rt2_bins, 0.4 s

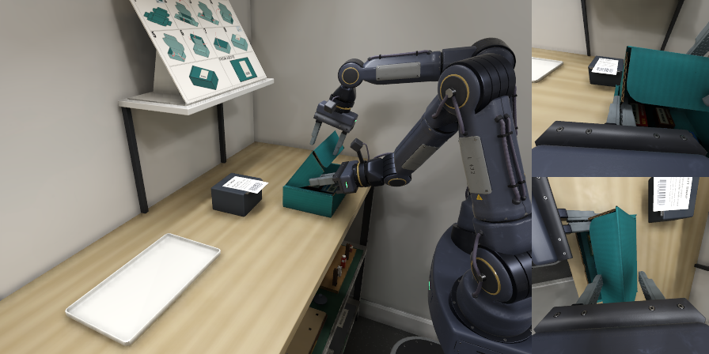R 523 -101 172, 29 0 -96, 96 0 29, 65. L 516 1 100, 95 3 -32, 4 -100 3, 2. Base. Camera 233 865 528, 41 -81 -42, -89 -45 -1

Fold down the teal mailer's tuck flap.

0 116 128 136 128 178 128 111 128 128 128 128 128 128 253 128 128 128
